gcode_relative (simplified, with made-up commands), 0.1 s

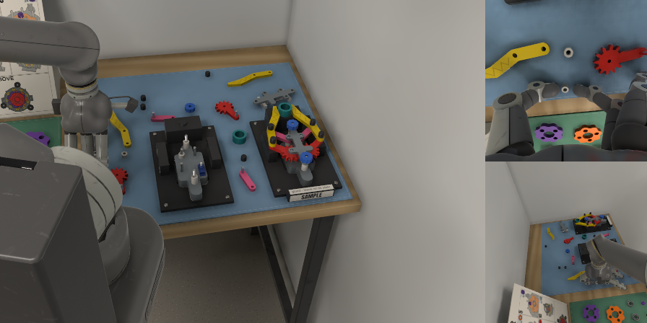R 445 131 807, -2 -1 -100, -98 -19 2, 23, tips 0 -24 157, 30 122 159, 0 22 160, -30 124 157. Base. Camera -352 -259 1658, 70 6 -71, 14 -99 5

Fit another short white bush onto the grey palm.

G91 G1 X0.0 Y0.0 Z0.0 A0.0 B0.0 C0.0 S14.4
M100 (thumb) 0.0 2.2 0.3
M100 (middle) 0.0 -2.6 -0.2
